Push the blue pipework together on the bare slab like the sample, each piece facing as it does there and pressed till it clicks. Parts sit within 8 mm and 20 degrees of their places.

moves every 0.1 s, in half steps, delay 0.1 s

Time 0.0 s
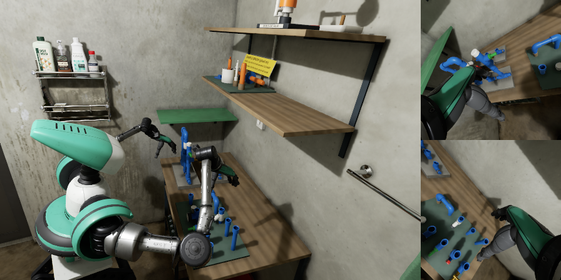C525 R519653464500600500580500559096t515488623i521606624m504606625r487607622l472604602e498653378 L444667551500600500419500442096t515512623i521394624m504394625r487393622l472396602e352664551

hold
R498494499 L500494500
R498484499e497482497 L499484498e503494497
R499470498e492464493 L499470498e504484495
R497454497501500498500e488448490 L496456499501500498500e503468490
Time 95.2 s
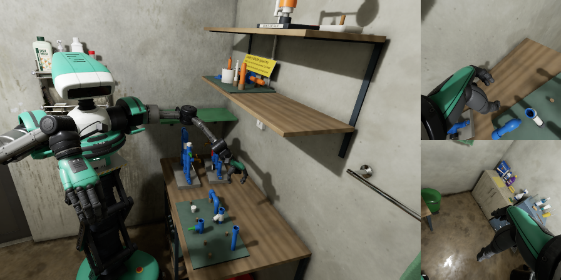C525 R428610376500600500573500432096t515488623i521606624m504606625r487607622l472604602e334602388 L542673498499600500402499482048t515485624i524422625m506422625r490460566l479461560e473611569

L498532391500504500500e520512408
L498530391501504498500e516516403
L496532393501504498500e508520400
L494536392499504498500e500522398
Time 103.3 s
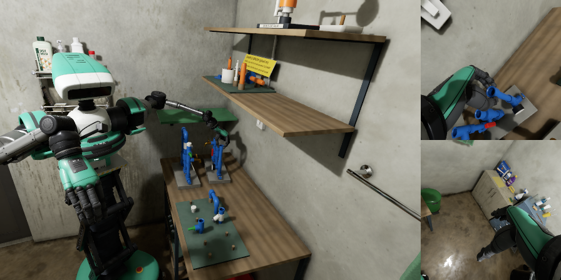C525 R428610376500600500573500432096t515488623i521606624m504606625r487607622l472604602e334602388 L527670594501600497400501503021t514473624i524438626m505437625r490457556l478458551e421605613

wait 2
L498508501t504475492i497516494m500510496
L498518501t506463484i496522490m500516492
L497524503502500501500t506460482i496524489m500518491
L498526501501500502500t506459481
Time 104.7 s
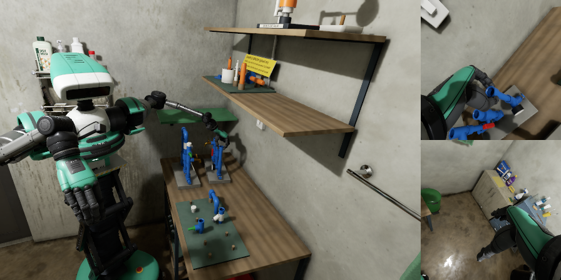C525 R427610375500600500573500432096t515488623i521606624m504606625r487607622l472604602e334602388 L527672594502600497400502503020t516473624i519438626m506438624r490457556l478458551e422605613

hold
L496534507
L496522505499500504500
L499504502499500502500
L500496500500500500500e493506502
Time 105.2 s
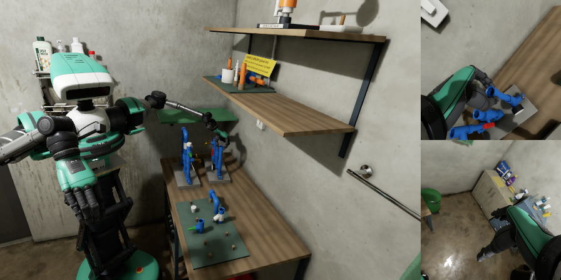C525 R427610375500600500573500432096t515488623i521606624m504606625r487607622l472604602e334602388 L527672594502600498400502503020t516473624i519437626m506438624r490457556l478458551e422605613

L500496500
hold
hold
hold
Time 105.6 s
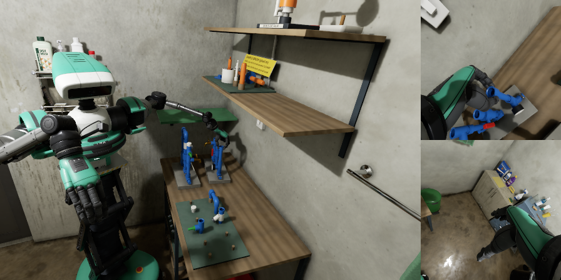C525 R428610376500600500573500432096t515488623i521606624m504606625r487607622l472604602e334602388 L527672594501600498400502503020t516473624i519438626m506438625r490457556l478458551e421605613

L500500500t503467488i501521493m500514494
Lt501488497i501507498m500505498
Lt500501500i499499500m500499500
L498502499i498498500
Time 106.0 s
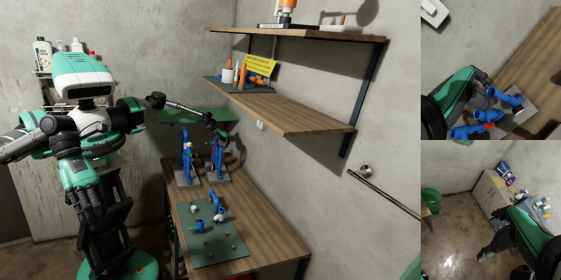C525 R428610376500600500573500432096t515488623i521606624m504606625r487607622l472604602e334602388 L527672594502600498400502503021t516474624i521438626m505438625r490457556l478458551e421606613

Lt499501500i498498500m500498500
Lt500502500i499498500m500498500
Lt500505499i500495499m500494500r500501501l500501501
L500500500t499508500i502488499m501487500r500501502
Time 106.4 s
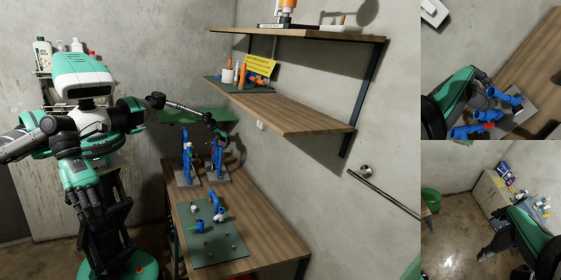C525 R428610376500600500573500432096t515488623i521606624m504606625r487607622l472604602e334602388 L527672594502600498400502503029t516478624i519433626m505433625r490457556l478459551e421605613

Lt499509500i503487499m501486500r500502506l501502505
Li503492500m501492500r500501504l501501504
Lt500503500i503497500l501502503
L500492500t500499500i502501500m500501500r500500502l500500504
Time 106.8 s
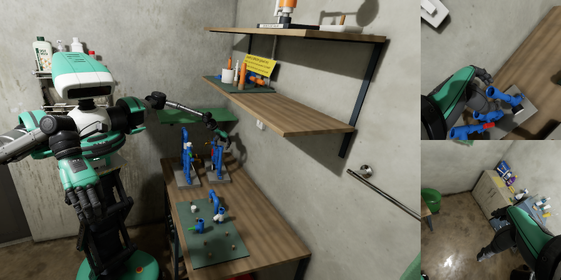C525 R428610376500600500573500432096t515488623i521606624m504606625r487607622l472604602e334602388 L527672594502600498400502503050t515486624i522421625m506421625r490459561l479461556e421605613

L500478500l500500504
L496468491500496500500r500500502
L492466469500488500500r500500502
L488478442500480500500r500500502
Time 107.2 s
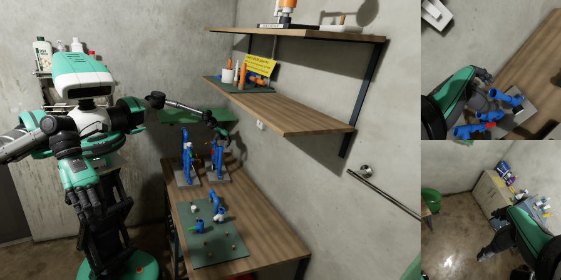C525 R428610376500600500573500432096t515488623i521606624m504606625r487607622l472604602e334602388 L527668593502600498400502501048t515485624i524422625m506422625r490459563l478461559e421605613

L483498416500472500500r500500502
L481518401500468500500e527504493
L479528394499464502500
L479532394499464502500
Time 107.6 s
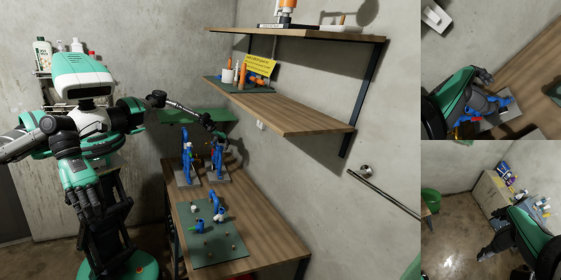C525 R428610376500600500573500432096t515488623i521606624m504606625r487607622l472604602e334602388 L523668576502600499402502482048t515484624i524422625m506422625r490459566l479461560e423603613

L479528394499464502500
L478532396500464500500
L478532396500464500500
L478532396499464502500
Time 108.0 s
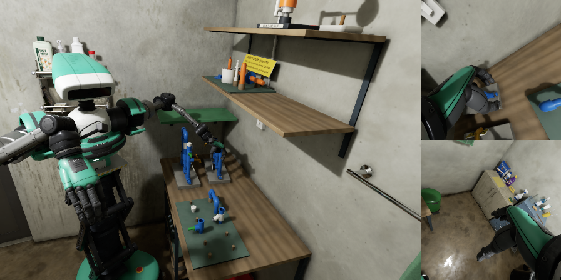C525 R428610376500600500573500432096t515488623i521606624m504606625r487607622l472604602e335603388 L519674555502600499409501458048t515484624i524422625m506422625r490459566l479461560e437605608

L479532394499466502500
L478532396499466502500
L476532395500464500500
L476532397500464500500e586516398
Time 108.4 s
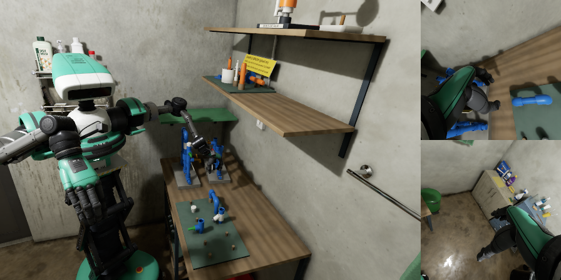C525 R428610376500600500573500432096t515488623i521606624m504606625r487607622l472604602e335603388 L514681534501600499422500437048t515484624i524422625m506422625r490459566l479461560e456608595

L478532396500464500500
L480530396500464500500
L476534395499464502500
L476534395499466502500
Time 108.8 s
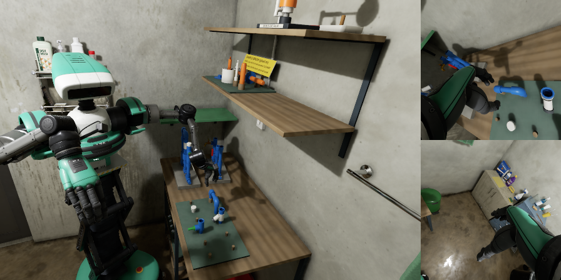C525 R428610376500600500573500432096t515488623i521606624m504606625r487607622l472604602e334602388 L510688514501600500440501420048t515484624i524422625m506422625r490459566l479461560e471612574

L478534396498466501500e528526381
L478536398498466499500e517526382
L477536400500466500500
L478538404500466500500
